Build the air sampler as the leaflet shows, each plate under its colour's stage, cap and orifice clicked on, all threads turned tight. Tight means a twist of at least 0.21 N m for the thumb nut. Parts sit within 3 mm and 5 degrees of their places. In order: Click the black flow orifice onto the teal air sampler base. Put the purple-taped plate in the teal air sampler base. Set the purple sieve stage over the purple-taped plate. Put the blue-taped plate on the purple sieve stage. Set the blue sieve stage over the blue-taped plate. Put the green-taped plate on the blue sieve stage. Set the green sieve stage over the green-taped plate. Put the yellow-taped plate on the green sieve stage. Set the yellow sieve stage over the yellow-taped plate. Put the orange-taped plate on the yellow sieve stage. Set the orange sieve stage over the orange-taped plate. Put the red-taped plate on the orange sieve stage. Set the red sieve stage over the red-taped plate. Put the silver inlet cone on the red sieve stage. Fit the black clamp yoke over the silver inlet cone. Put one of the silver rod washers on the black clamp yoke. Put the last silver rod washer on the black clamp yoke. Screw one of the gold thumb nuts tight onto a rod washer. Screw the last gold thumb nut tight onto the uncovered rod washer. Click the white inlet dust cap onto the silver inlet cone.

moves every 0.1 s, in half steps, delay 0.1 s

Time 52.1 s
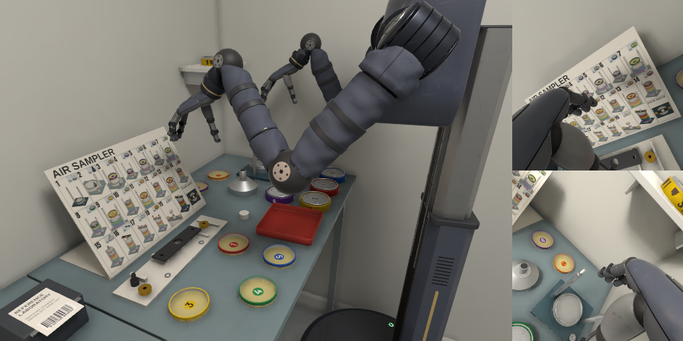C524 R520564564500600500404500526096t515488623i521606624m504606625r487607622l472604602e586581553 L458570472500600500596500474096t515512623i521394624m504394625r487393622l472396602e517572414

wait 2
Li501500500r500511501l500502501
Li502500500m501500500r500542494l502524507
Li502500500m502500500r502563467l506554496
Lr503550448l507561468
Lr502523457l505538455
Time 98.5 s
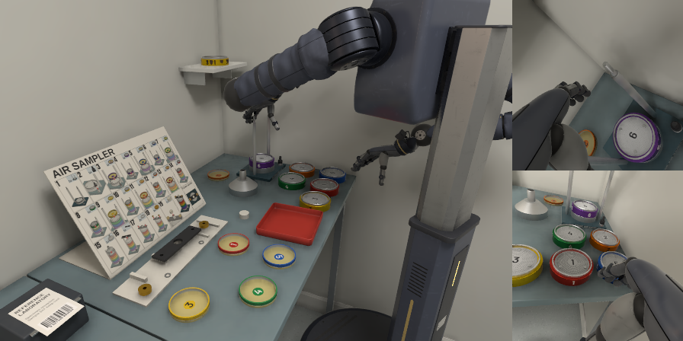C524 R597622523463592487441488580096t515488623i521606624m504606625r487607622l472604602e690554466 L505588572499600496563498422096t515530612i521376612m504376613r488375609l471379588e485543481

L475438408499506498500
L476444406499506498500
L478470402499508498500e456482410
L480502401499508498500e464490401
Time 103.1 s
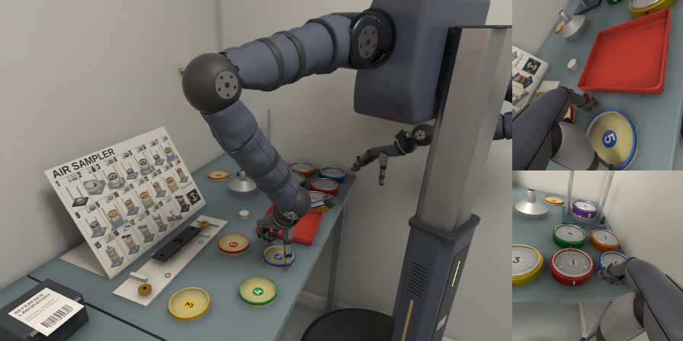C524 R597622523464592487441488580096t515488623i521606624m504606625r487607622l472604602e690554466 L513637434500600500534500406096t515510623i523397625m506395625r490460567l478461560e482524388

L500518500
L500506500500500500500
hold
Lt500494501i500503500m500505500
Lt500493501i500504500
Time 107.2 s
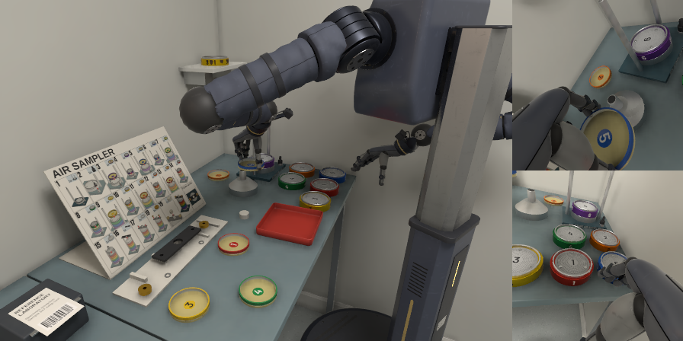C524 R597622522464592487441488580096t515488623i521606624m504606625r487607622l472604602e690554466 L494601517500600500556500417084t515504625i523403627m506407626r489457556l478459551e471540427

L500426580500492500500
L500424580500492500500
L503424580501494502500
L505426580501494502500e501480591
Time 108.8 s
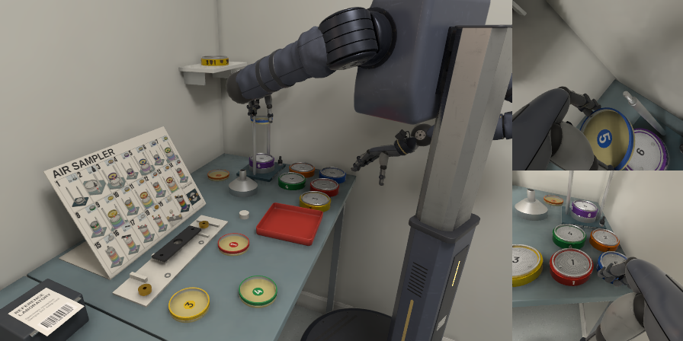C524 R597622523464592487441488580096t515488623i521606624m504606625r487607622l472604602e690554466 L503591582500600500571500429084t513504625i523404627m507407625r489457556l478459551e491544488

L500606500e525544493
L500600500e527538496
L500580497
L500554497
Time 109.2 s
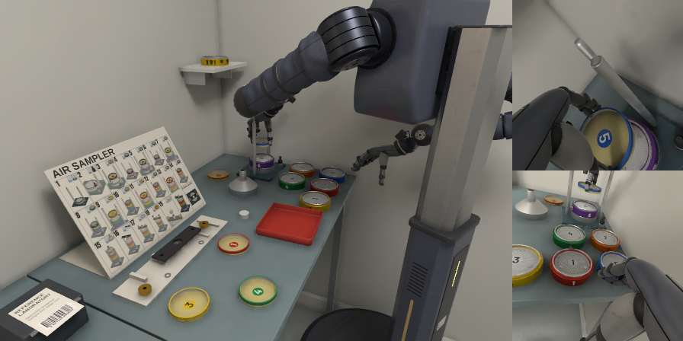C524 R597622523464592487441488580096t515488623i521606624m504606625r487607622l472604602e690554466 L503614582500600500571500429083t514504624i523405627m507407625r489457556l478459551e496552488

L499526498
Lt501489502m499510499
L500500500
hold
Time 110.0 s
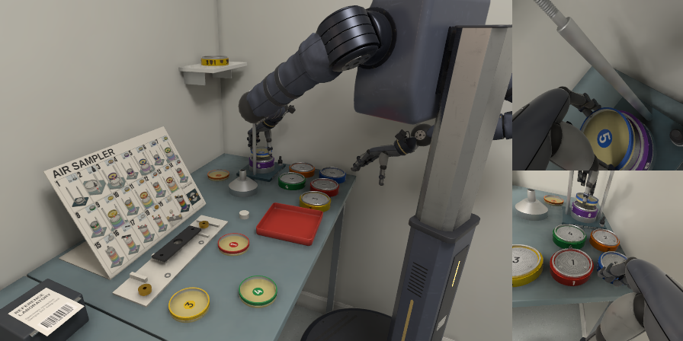C524 R597622523464592487441488580096t515488623i521606624m504606625r487607622l472604602e690554466 L503620581500600500571500429084t515504625i523404627m506407625r489457556l478459551e498554487

L501514502t499495501i500499500
L500510500i500499500
L499510498t500496501m500505500
Lt500498500m500501500
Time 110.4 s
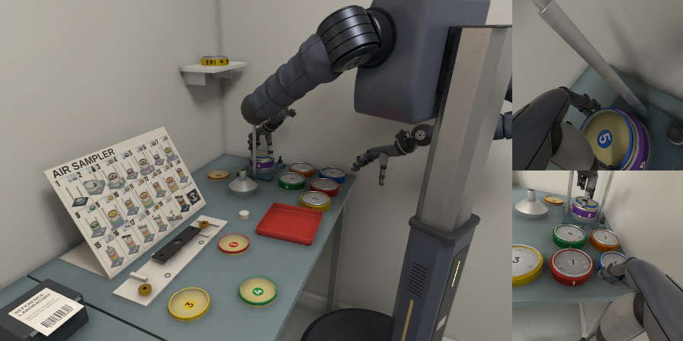C524 R597622523464592487441488580096t515488623i521606624m504606625r487607622l472604602e690554466 L503623582500600501571501429085t515505625i524402627m506407626r489457556l478459551e500555487

L498502501t501500500m500499500
Lt500502500i500499500m500497500
Lt500503500i500497499m500497500
Lt500504499m500496500
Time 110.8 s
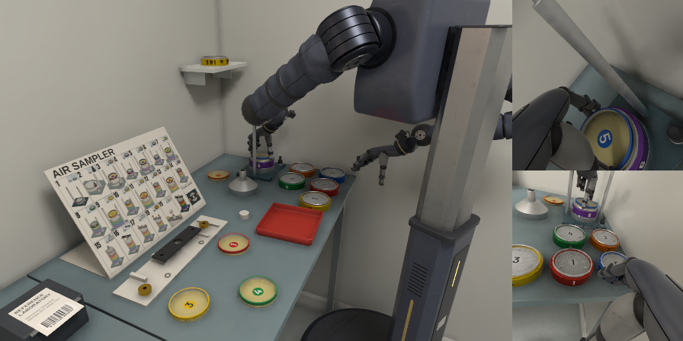C524 R597622523464592487441488580096t515488623i521606624m504606625r487607622l472604602e690554466 L503624582500600501571501429089t515507624i524402627m506405626r489457556l478459551e500555488

Lt500504499i500495499m500489500r500502503l500501501
Li500493498r501503504l501502505
Lr500502507l500501504
R503502500 L500496500i500497499
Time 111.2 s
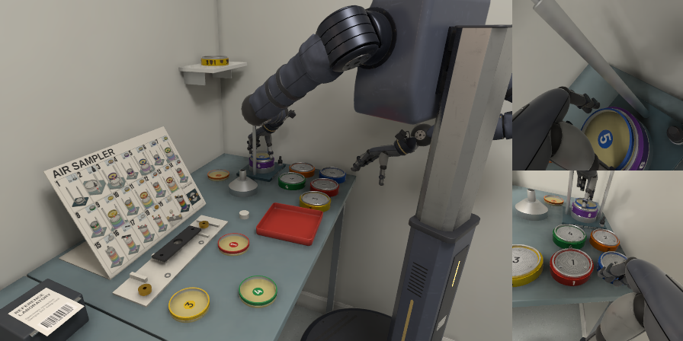C524 R597622523464592487441488580096t515488623i521606624m504606625r487607622l472604602e690554466 L503623582500600501571501429096t515512623i523397625m506394626r490460560l478460554e500555488

R514516499497500497500 L500476500r500500504l500500502
R527534496493500495500 L500450500i500499500
R537544496492500493500 L500424500r500500502e470470498
R542548495492500493500 L500404500i500499500l501500502e464460500
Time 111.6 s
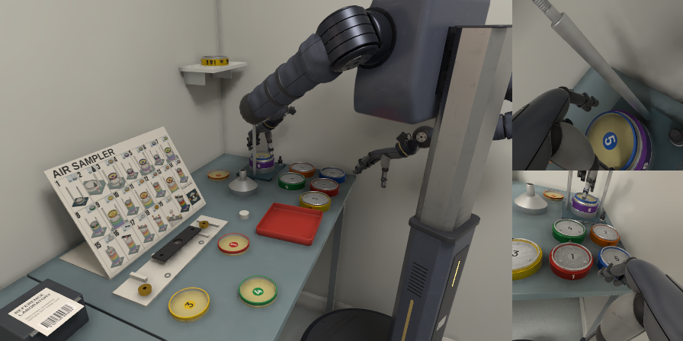C524 R601627522466593484441492580096t515488623i521606624m504606625r487607622l472604602e692553469 L503616582499600501571501429096t515512623i524395625m506394626r490460564l478460557e496552487

R543550493491500492500 L500392500e468458502
R543552493489500493500 L502390499r500500501e474458503
R542550495489500493500 L513392497500504500500l500500501e478456508
R542550495491500492500 L528398493499506498500
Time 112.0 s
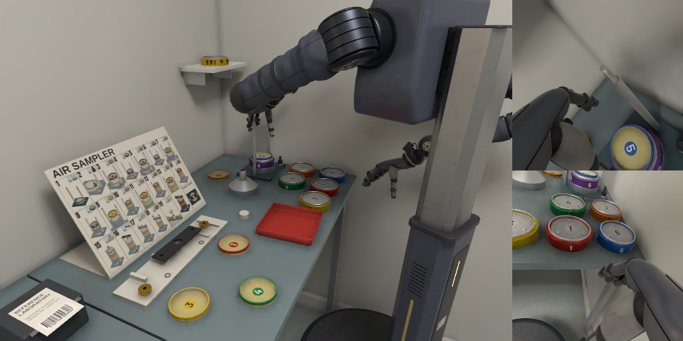C524 R610638520470593477441501581096t515488623i521606624m504606625r487607622l472604602e697552475 L504593581499600501570501429096t515512623i523396625m506394626r490460566l479460558e490542488

R536544497494500492500 L548408487497510500500
R530536496493500495500 L565424481497514500500
R517520496 L581468479499514498500
R507506499499500498500 L586516477499512498500
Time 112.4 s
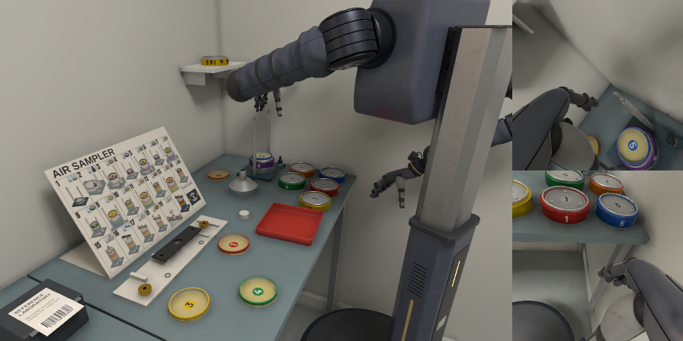C524 R618647519474593472441508580096t515488623i521606624m504606625r487607622l472604602e699553480 L515575578500600501564501423096t515512623i523396625m506394626r490460566l478460559e489538490

L586550477497514500500e521526507
L579564477497518500500
L578572479499520498500
L578574479499518498500
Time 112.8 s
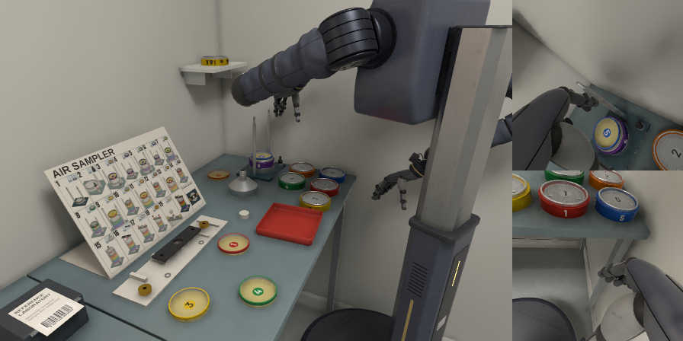C524 R618647519475593472441508580096t515488623i521606624m504606625r487607622l472604602e699553480 L533586573500600499555499416096t515512623i523396625m506394626r490460566l478460559e495545491

L581572479499516498500
L579572477499516498500
L579572477499516498500e537534504
L579574477499516498500e539530504
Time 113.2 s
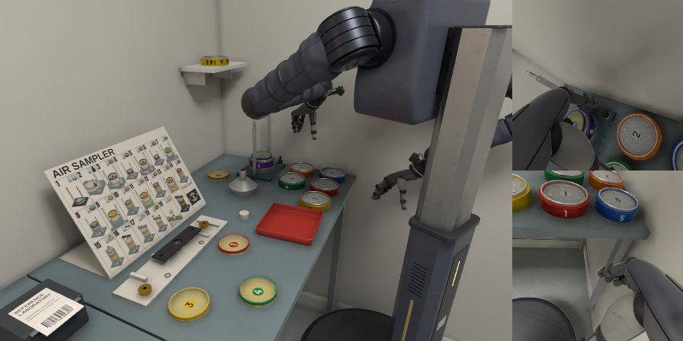C524 R618647519475593472441508580096t515488623i521606624m504606625r487607622l472604602e699553480 L551602568501600498544498410096t515512623i523396625m506394626r490460566l478460559e502554491

L578572479499516498500
L578572479499516498500
L576570480499514498500
L572564481499514498500e556548486
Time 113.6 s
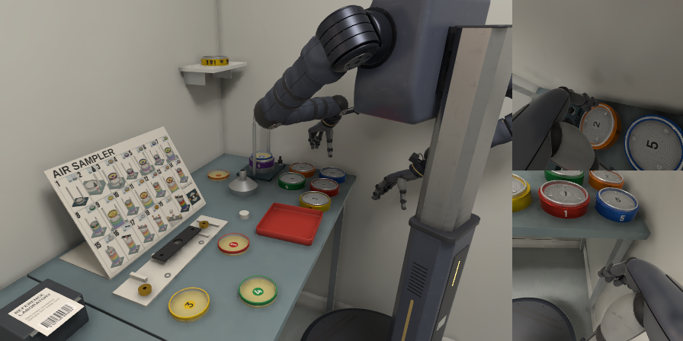C524 R618647519475593472441508580096t515488623i521606624m504606625r487607622l472604602e699553480 L568618563501600497533497406096t515512623i523396625m506394626r490460566l478460559e513562491

L556550483500512500500e552550476
L538536487500508500500e542540476
L519518495e523522487
L506506498
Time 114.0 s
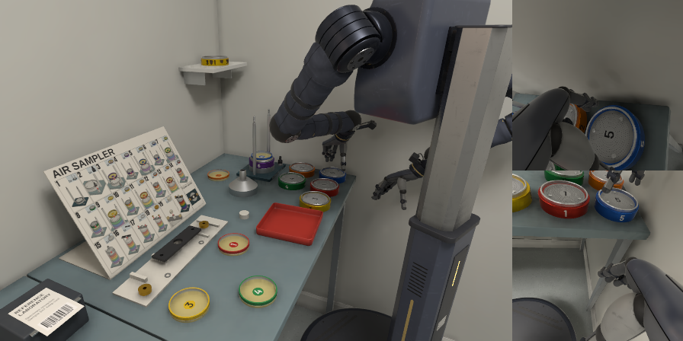C524 R618647519475593472441508580096t515488623i521606624m504606625r487607622l472604602e699553480 L579628560501600496526496403096t515512623i523396625m506394626r490460566l478460559e522570487

hold
hold
hold
hold
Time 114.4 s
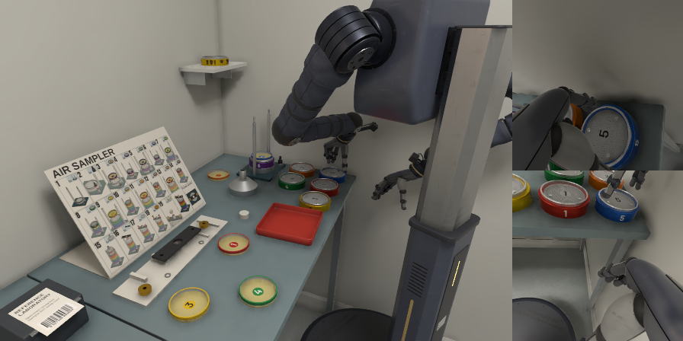C524 R618647519475593472441508580096t515488623i521606624m504606625r487607622l472604602e699553480 L579628560501600496526496403096t515512623i523396625m506394626r490460566l478460559e521570487

Lt500503499i500494498m500498499r500500501
Lt500511495i499486493m500492495r499498514l501502507
Lt500519489i498479487m499485490r497475541l499495529
Lt500520486i498483487m498481486r495435544l495461545
Lt500514489i499486488m498486489r499419523l487424524
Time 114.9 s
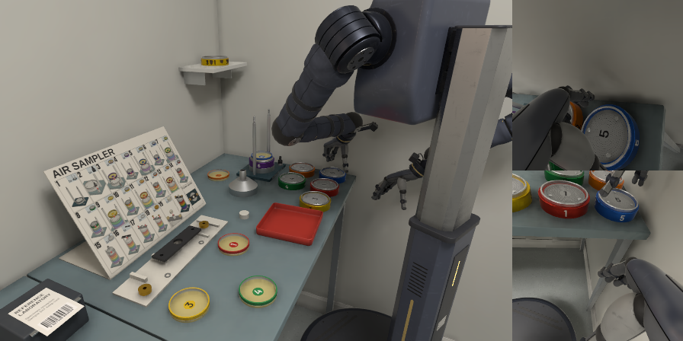C524 R618647519475593472441508580096t515488623i521606624m504606625r487607622l472604602e699553480 L579628560501600496526496403096t515530613i522378615m505379616r487436608l477454591e521570487

Lt499507493i499493492m499490492r501441500l490425497
Lt498502497i500496496l498452479
Li500497497r500487493l502485488
L501502502t501496503i501502503m500505504r500497501l503498498
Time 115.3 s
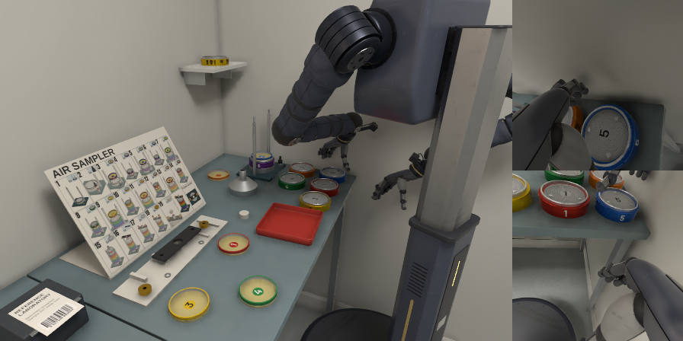C524 R618647519475593472441508580096t515488623i521606624m504606625r487607622l472604602e699553480 L579628560501600496526496403096t513536607i520372608m504369608r488375608l469378587e521570487

L501518502t502496504i501503503
L501536502t502496504i501504503m500505504r500503503
L500542500t501497502m500501500
L500538500t500489506i500506503m500503501e516514487
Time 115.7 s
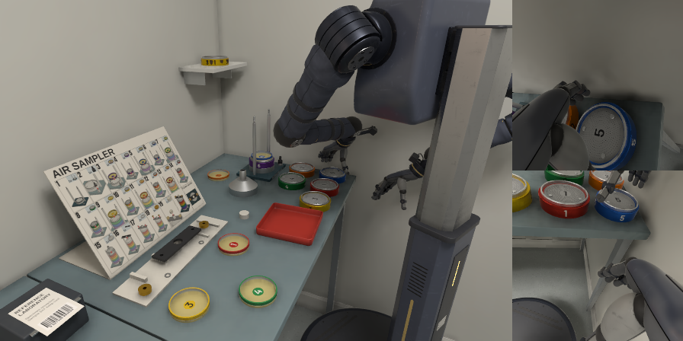C524 R618647519475593472441508580096t515488623i521606624m504606625r487607622l472604602e699553480 L579634560501600496526496403096t515532611i521376611m504375613r488375610l470379588e523572486

L500534500t501479511i500511506m500506502e522520482
L500530500t500502499i500499500m500500501e519516485
L499518498500500500500t500502499i500498499m500499500r500502502l501503503
Lt500512494i500493497m500497500r499500500l501500501
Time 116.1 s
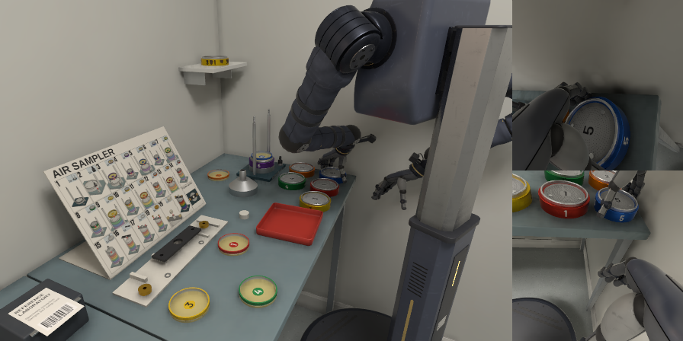C524 R618647519475593472441508580096t515488623i521606624m504606625r487607622l472604602e699553480 L579640560501600496526496403096t515525615i521379614m504377614r488375610l470380589e527574483

Lt500506497i500497499m500499500r500500499
L500500500t500501499i500502502m500503503r500505504l501502502
Lt500497502i500506505m500505504r500505504l501505505
Li500506504m500505504l500505505
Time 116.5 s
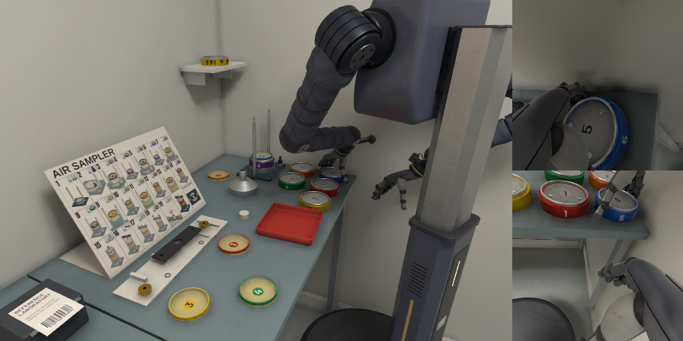C524 R618647519475593472441508580096t515488623i521606624m504606625r487607622l472604602e699553480 L579640560501600496526496403096t515528614i521379615m504379616r487379613l472383593e527574483

Lt500498501i500506504m500505504r500506504l500505505
Lt500499501i500502501m500506504l500505504
Lt500498501m500506503r500505503l500505504
Lt500496502m500504502r500505503l500504503
